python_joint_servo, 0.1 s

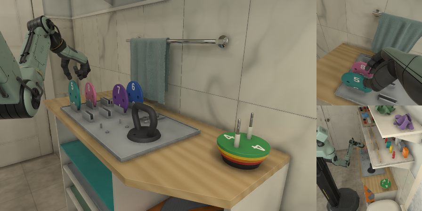R joints -72 29 101 -25 -91 63, 349 621 187, -3 41 -91, 99 14 3, 26, tips 19 34 148, 31 78 150, 8 79 150, -13 49 80. Torso joints 579. Base. Camera 225 -427 345, 45 84 -29, 88 -47 1
arm.servo_j([-1.262, 0.503, 1.762, -0.435, -1.587, 1.095])
arm.gripper.move(0.026)
arm.move_thumb(0.019, 0.034, 0.148)
arm.move_index(0.031, 0.078, 0.150)
arm.move_middle(0.008, 0.079, 0.150)
arm.move_ring(-0.013, 0.049, 0.080)
torso.move(0.579)
base.move(0.000, 0.000, 0.000)

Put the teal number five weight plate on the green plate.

arm.servo_j([-1.277, 0.506, 1.721, -0.429, -1.536, 1.111])
arm.move_middle(0.008, 0.078, 0.150)
arm.move_ring(-0.013, 0.049, 0.079)
